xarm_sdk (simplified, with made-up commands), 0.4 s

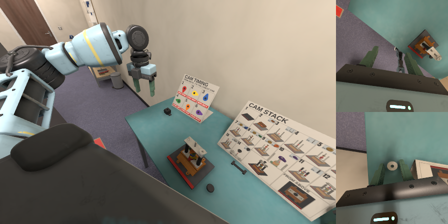R 390 -479 18, -2 0 -100, 6 100 0, 39. L 449 342 335, 0 0 -100, 1 -100 0, 70. Base. Camera 94 39 597, 68 35 -65, 46 -89 0
right.set_servo_cartesian([390.0, -478.8, 18.2, 179.8, -1.0, 176.7])
right.set_gripper_position(299)
left.set_servo_cartesian([448.8, 342.1, 334.5, 179.8, -0.1, 0.4])
left.set_gripper_position(539)
base.move(0.0, 0.0, 0.0)

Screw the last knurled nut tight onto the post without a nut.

right.set_servo_cartesian([389.6, -478.3, 16.2, 180.2, -0.7, 176.7])
right.set_gripper_position(167)
left.set_servo_cartesian([448.6, 342.2, 334.7, 179.8, -0.1, 0.5])
base.move(0.2, 0.0, 0.0)
